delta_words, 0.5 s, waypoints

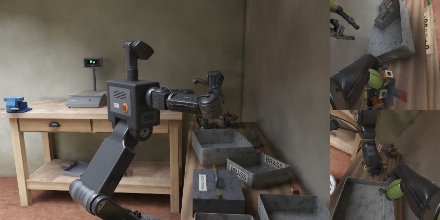R 263 348 1573, -1 100 -1, 31 1 95, 13, tips 15 27 124, 15 67 126, 7 43 74, -10 40 66, -21 39 60. L 217 476 1691, 21 97 8, -53 4 85, 8, tips 14 -32 124, 17 -65 125, 6 -45 62, -10 -43 56, -22 -42 51. Base. Camera 562, 0 21 98, 100 2 0

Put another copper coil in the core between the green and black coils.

R right 0 tipaway 0 open 1t500500500i500500500m500500500r500500500l499500500 L right 7 down 3 away 2 tipaway 0 close 8t504480493i502521492m500500500r500500500l501501501 B500500500
